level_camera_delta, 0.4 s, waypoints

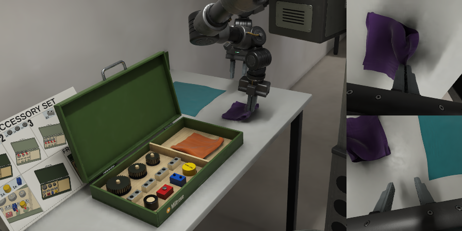R 217 703 1687, -14 97 -20, -81 0 59, 44. L 239 752 1473, -12 99 6, 87 14 -47, 3. Base. Camera 795, -4 46 89, 100 9 0

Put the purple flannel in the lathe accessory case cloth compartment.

R500500500 L487461508499500499497 B500500500
